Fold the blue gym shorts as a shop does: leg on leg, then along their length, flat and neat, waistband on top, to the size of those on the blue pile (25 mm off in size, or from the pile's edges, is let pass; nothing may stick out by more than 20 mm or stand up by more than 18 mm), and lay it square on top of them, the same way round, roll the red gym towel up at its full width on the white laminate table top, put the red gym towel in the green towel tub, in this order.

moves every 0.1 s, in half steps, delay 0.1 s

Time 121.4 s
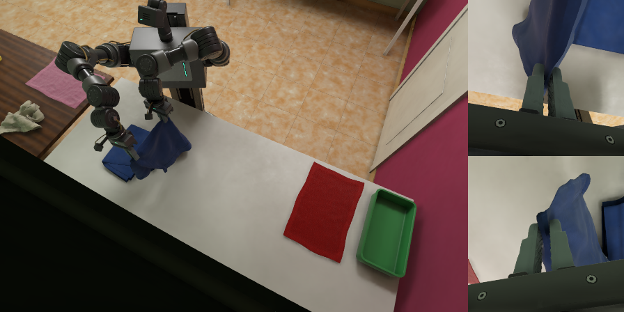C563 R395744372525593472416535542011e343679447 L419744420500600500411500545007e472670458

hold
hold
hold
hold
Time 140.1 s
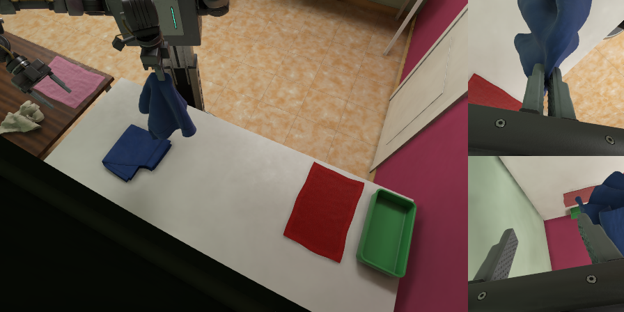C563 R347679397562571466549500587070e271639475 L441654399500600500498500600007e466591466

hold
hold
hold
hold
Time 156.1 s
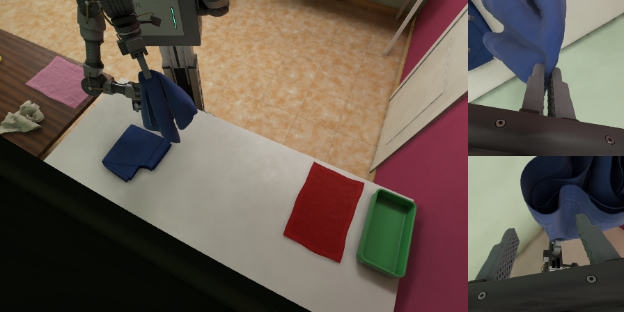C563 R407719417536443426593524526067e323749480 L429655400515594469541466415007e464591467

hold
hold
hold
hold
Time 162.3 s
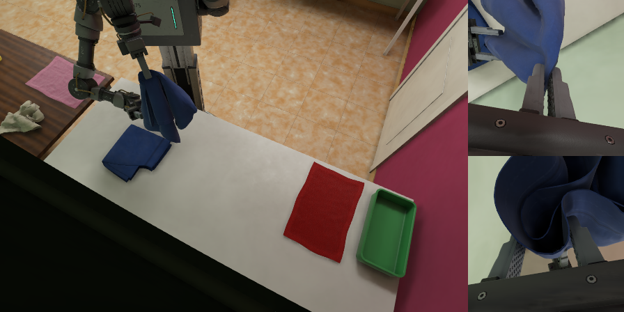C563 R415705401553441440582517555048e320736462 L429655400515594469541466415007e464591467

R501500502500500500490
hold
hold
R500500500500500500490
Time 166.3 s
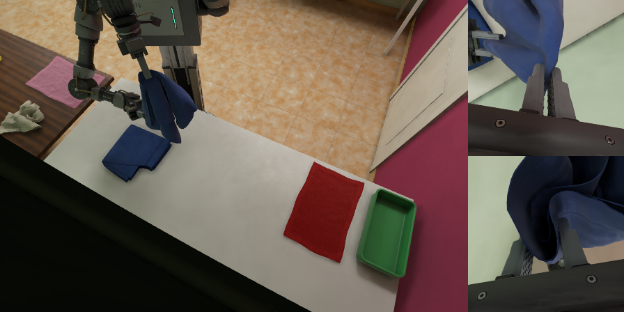C563 R415705401554441440581518555028e320736462 L429655400515594469541466415007e464591467

R501498502500500500518
hold
hold
hold
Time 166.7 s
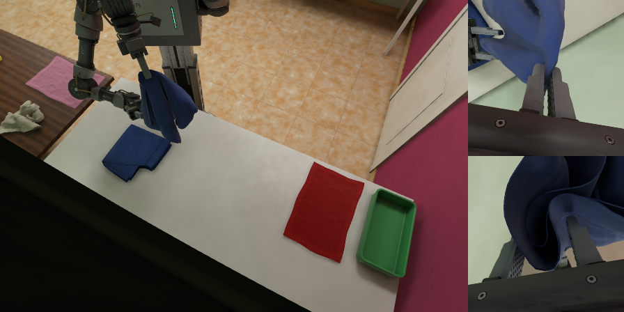C563 R415705401554441440582518555046e320736462 L429655400515594469541466415007e464591467

R498500501500500500518
hold
hold
hold
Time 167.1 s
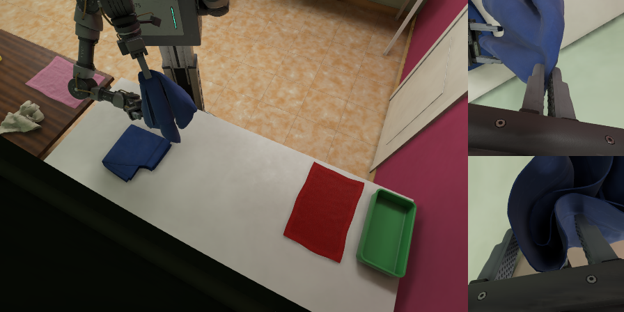C563 R415705401554441440582518555064e320736462 L429655400515594469541466415007e464591467

R501500502497500499500
R500500500492500495500
R502498499486498491500
R502498499482496488503
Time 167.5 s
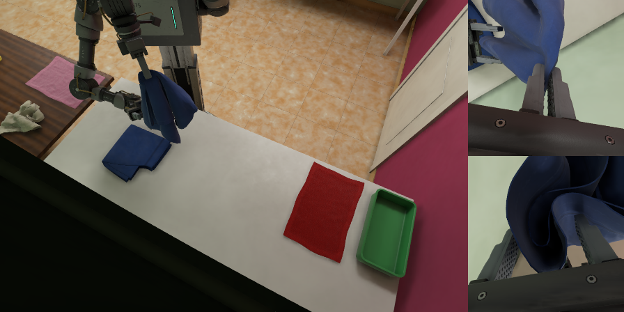C563 R415705401552436443582518555064e322738462 L429655401515594469541466415007e464591467

R500500500479496485500
R501500502477494485500
R501498502477496485500
R500498500482496486500
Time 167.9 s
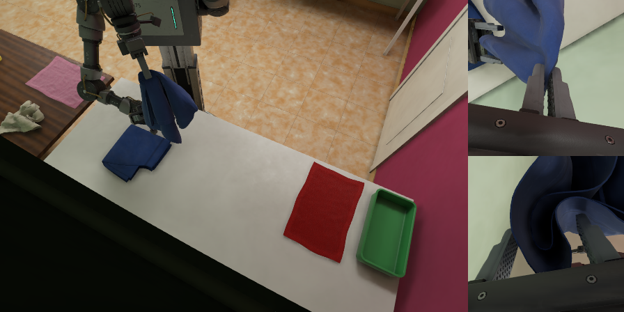C563 R415705401546423456582518555067e331741463 L429655400515594469541466415007e464591467

R501500502486498491500
R501500502
R501500502497500499500
hold
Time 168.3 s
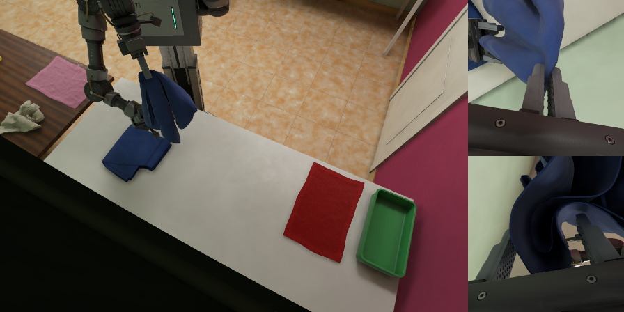C563 R415705401543418462582518555067e335742463 L429655400515594469541466415007e464591467

hold
hold
hold
hold
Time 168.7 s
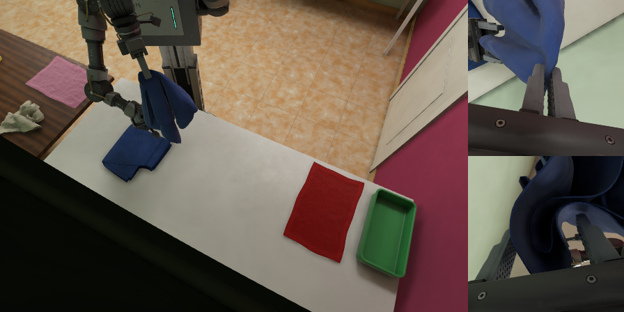C563 R415705401543418462582518555067e336742463 L429655400515594469541466415007e464591467

hold
hold
hold
hold
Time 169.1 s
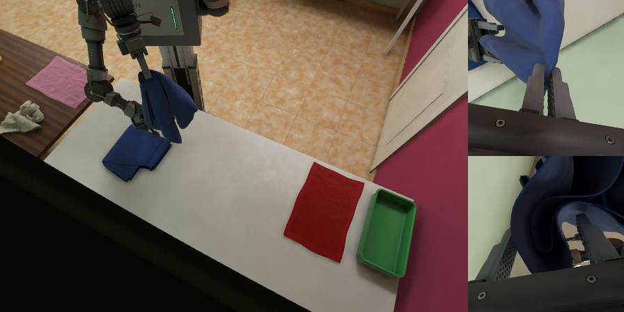C563 R415705401543418462582518555067e336742463 L429655400515594469541466415007e464591467

hold
R499498498500500500492
R499496498500498500483
R499496498
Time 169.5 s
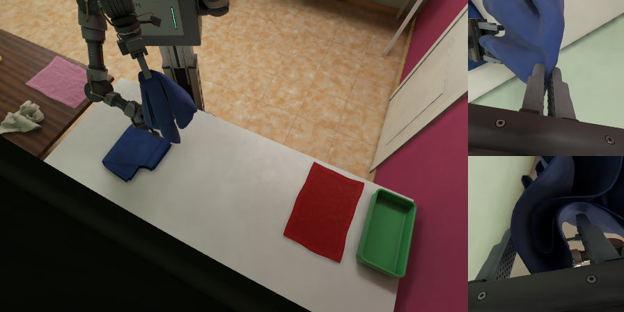C563 R415705401543418462582518555063e336742463 L429655400515594469541466415007e464591467

R499496498
hold
R500498500500500500492
hold
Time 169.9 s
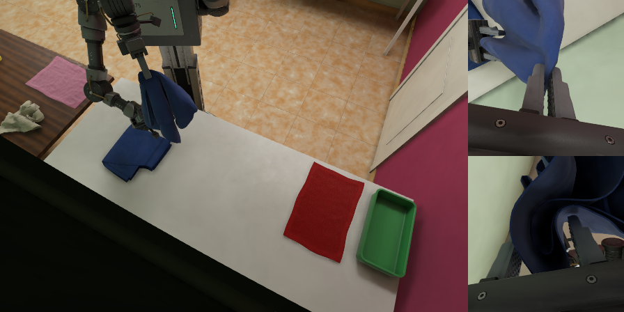C563 R415704401544418462581518555042e335742463 L429655400515594469541466415007e464591467

hold
hold
R501500502500500500491
hold
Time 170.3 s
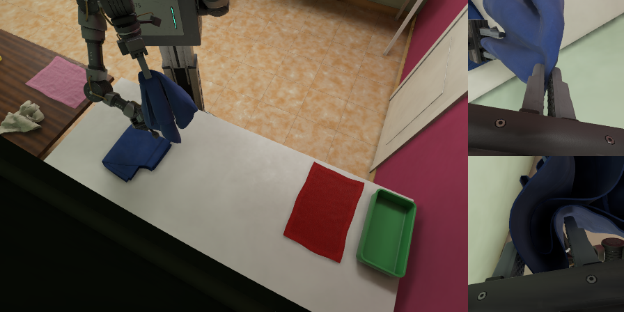C563 R415704401544418462581518555033e335742463 L429655400515594469541466415007e464591467

hold
hold
R500500500500500500490
R498500501500500500490
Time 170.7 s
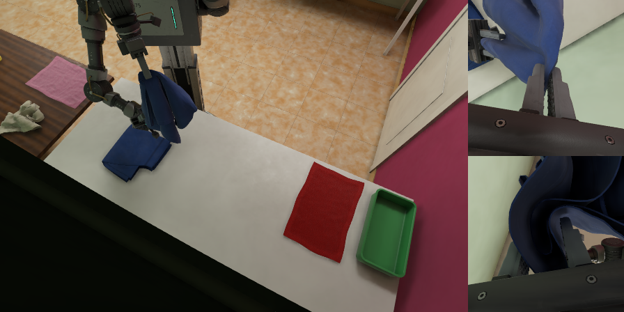C563 R415704401544418462581518555023e335742463 L429655400515594469541466415007e464591467

hold
hold
R501500502500500500490
R501500502500500500490
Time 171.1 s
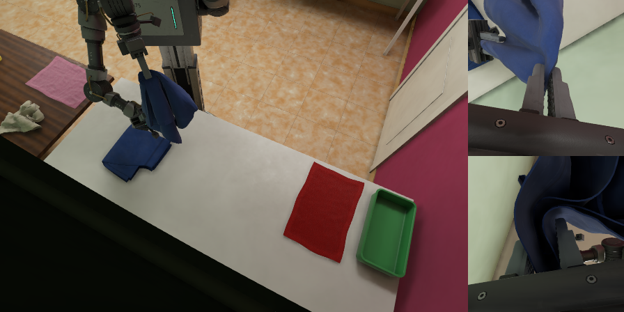C563 R415705401544418462581518555023e335742463 L429655400515594469541466415007e464591467

R501498502500500500490
R500498500500500500496
R500500500500500500503
R500500500500500500492
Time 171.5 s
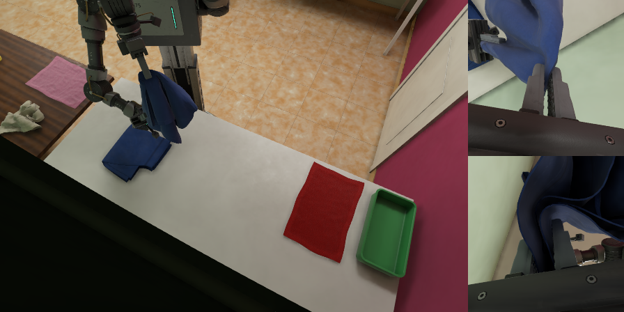C563 R415705401544419462581518555016e335742463 L429655400515594469541466415007e464591467

R500500500500500500492
hold
hold
R501498502500500500494
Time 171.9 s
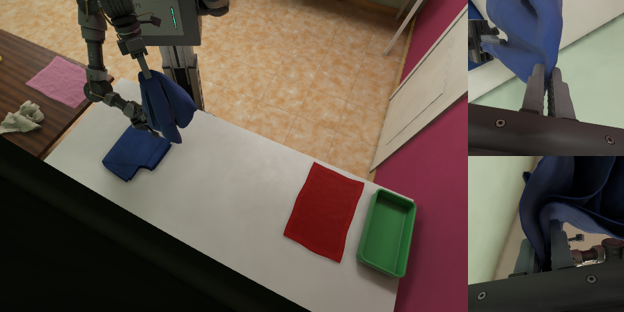C563 R415705401544419462581518555011e335742463 L429655400515594469541466415007e464591467

R501498502500500500494
R501500502500500500494
hold
R500500500500500500495
